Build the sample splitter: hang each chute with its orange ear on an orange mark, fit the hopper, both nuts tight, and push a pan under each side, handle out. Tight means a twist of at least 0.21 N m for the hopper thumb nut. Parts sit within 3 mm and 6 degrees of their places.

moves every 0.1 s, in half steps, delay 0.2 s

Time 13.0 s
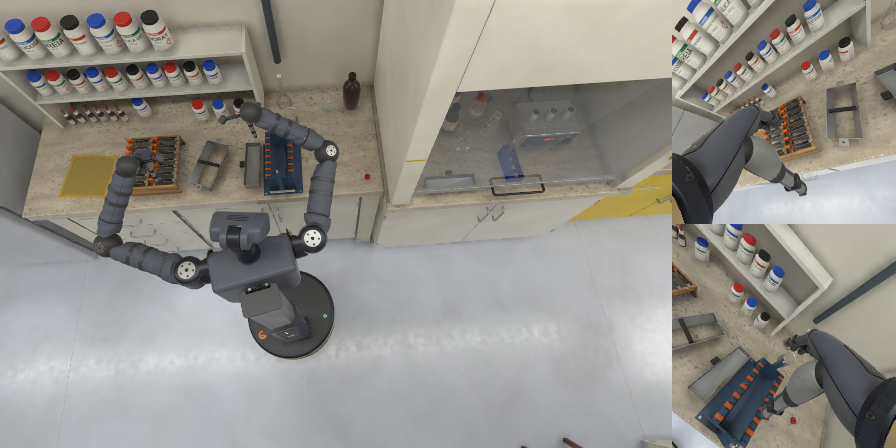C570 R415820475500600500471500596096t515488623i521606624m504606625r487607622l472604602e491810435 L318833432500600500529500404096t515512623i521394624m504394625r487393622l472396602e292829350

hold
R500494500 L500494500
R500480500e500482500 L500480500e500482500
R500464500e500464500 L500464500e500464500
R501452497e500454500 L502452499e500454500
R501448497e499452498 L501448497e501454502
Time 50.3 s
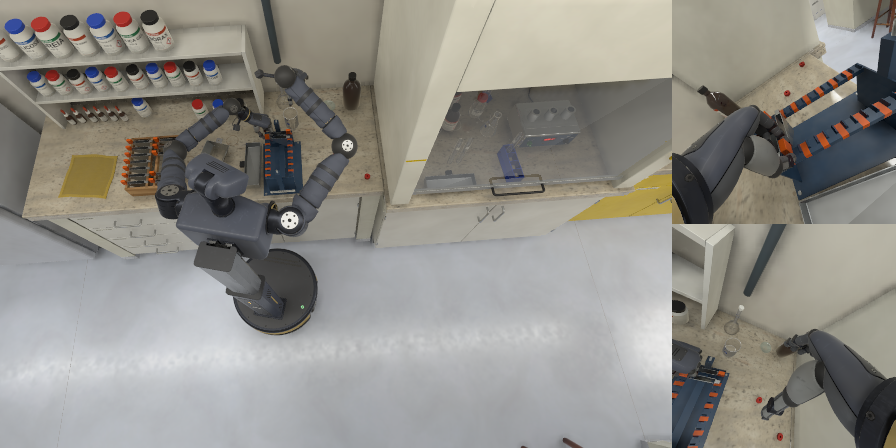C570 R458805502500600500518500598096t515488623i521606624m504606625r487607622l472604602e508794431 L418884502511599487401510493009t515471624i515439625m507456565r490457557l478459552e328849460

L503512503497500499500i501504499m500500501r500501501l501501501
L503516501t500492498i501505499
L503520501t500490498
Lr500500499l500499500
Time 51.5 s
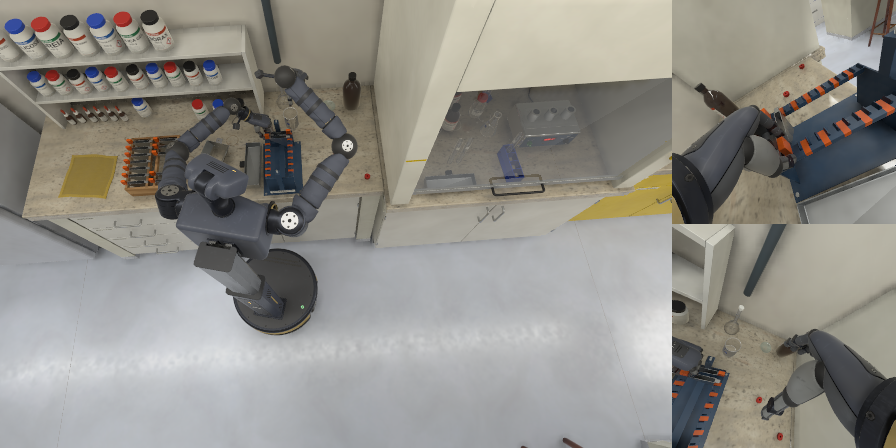C570 R458805502500600500518500598096t515488623i521606624m504606625r487607622l472604602e508794431 L418886503513598483401512494010t515472625i515438626m507456565r490457558l478459552e330850460

hold
hold
hold
hold
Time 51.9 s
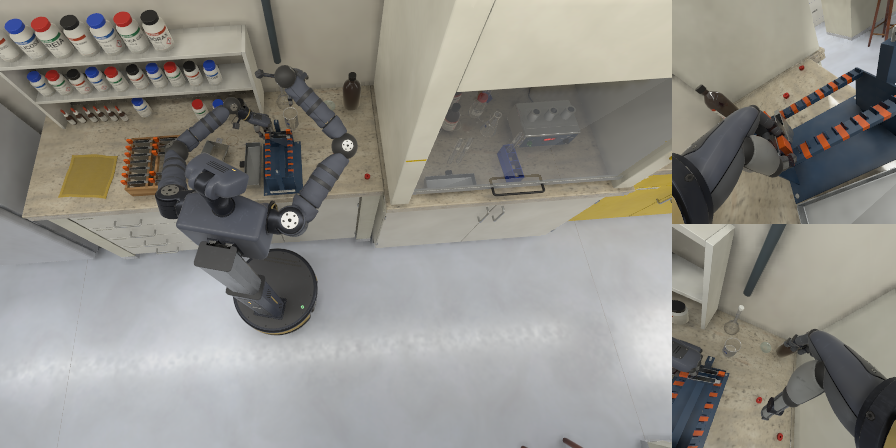C570 R458805502500600500518500598096t515488623i521606624m504606625r487607622l472604602e508794431 L418884502512598483401511494010t516471625i515438626m507456565r490457558l478459552e329850460

hold
hold
hold
hold
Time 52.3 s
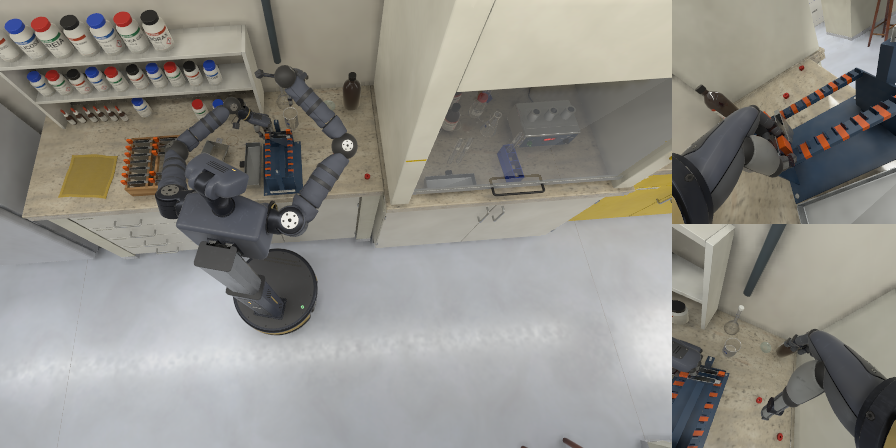C570 R458805502500600500518500598096t515488623i521606624m504606625r487607622l472604602e508794431 L418884502512598483401511494010t516471625i515438626m507456565r490457558l478459552e329850460

hold
L500504500500500496500
L500508500499500494500
L497512503498500492500
L498512510498500492500
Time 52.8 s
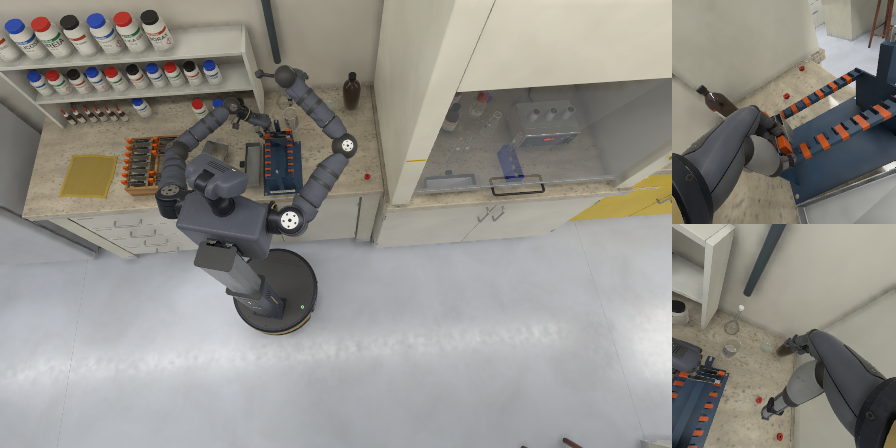C570 R458805502500600500518500598096t515488623i521606624m504606625r487607622l472604602e508794431 L418884502514598483401513493010t516472625i515438626m507456565r490457558l478459552e329850460

L500512509499500494500
L504512505
L504516500
L503518501
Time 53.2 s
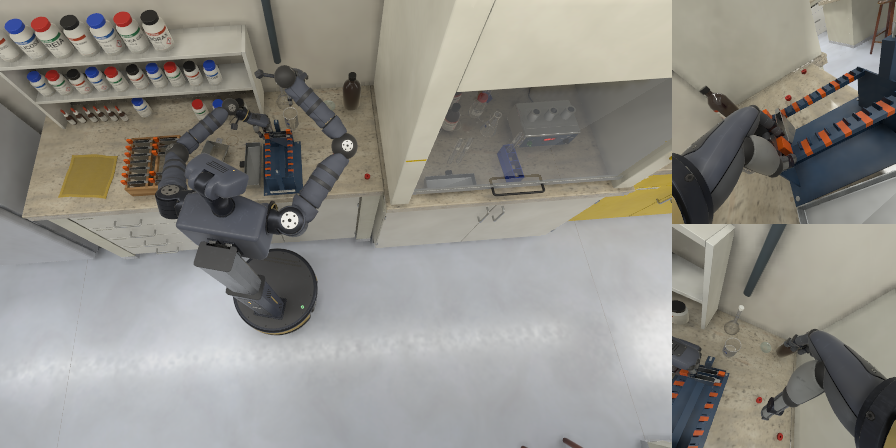C570 R458805502500600500518500598096t515488623i521606624m504606625r487607622l472604602e508794431 L417886504518597482402517493010t515472625i515438626m507456565r490457558l478459552e329852459

L503518501498500501500
hold
hold
hold
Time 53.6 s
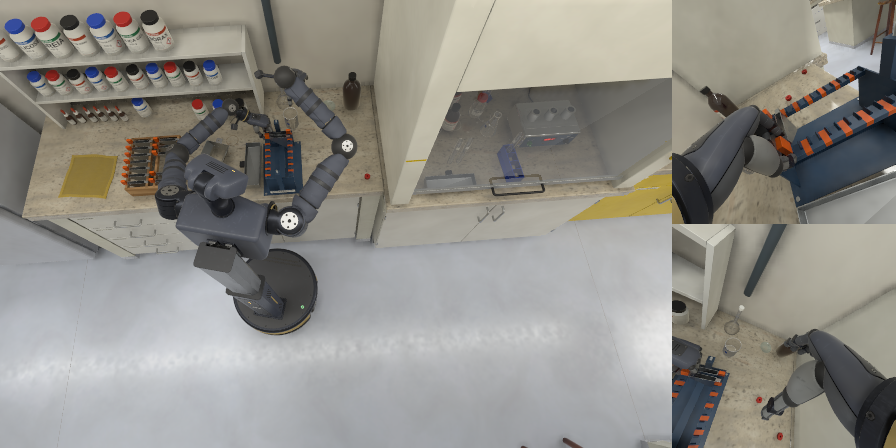C570 R458804502500600500518500598096t515488623i521606624m504606625r487607622l472604602e508794431 L417887504519597482402518493010t516472625i515438626m507456564r490457558l478459552e330853459

hold
L504504494e494498501
L502494490e489494501
L503488492e492494502
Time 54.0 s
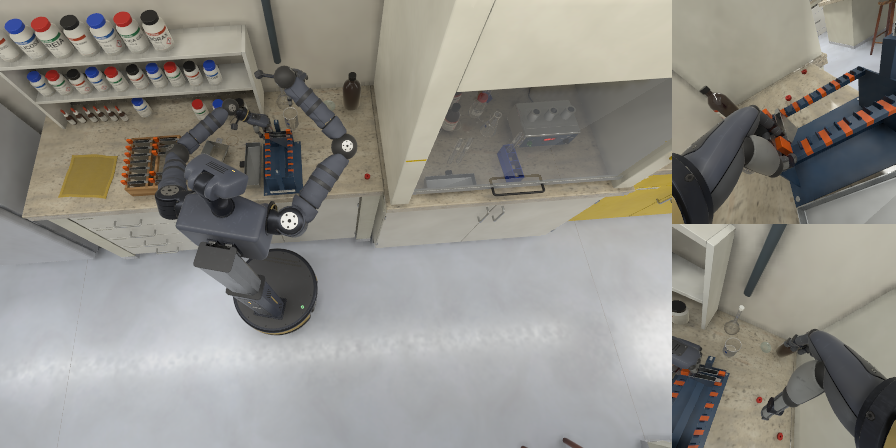C570 R458804502500600500518500598096t515488623i521606624m504606625r487607622l472604602e508794431 L417887504519597482402518493010t516472625i515438626m507456564r490457558l478459552e330853459

L503484497
hold
hold
hold
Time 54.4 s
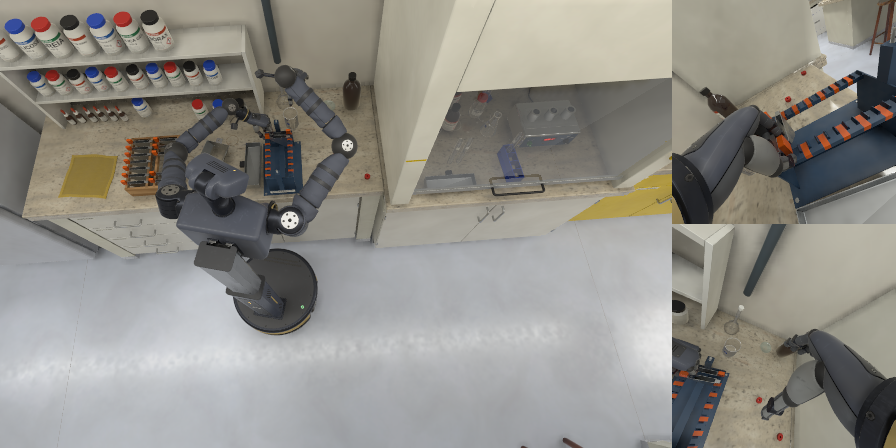C570 R458805502500600500518500598096t515488623i521606624m504606625r487607622l472604602e508794431 L418884503518597481402517493010t515472625i515438626m507456564r490457558l478459552e328851459

L500500500
hold
hold
hold
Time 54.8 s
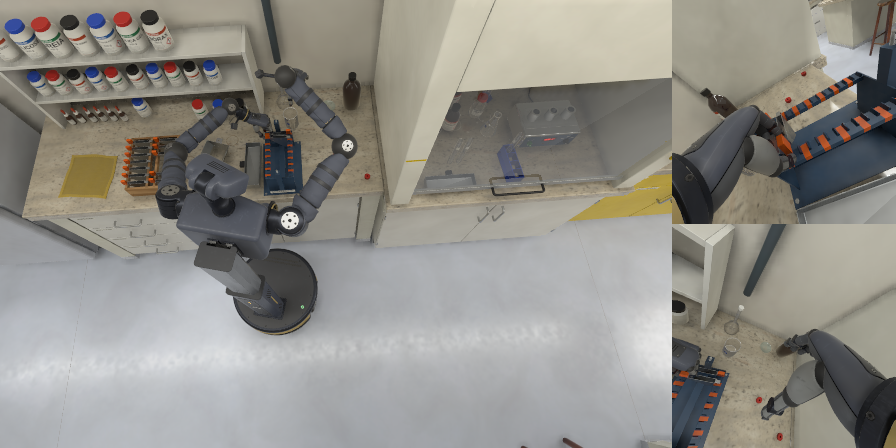C570 R458805502500600500518500598096t515488623i521606624m504606625r487607622l472604602e508794431 L418884503518597481402517493010t515471625i515438626m507456564r490457558l478459552e328851459

hold
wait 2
L501504497501500497500
L499508494502500495500
L499508498504500494500
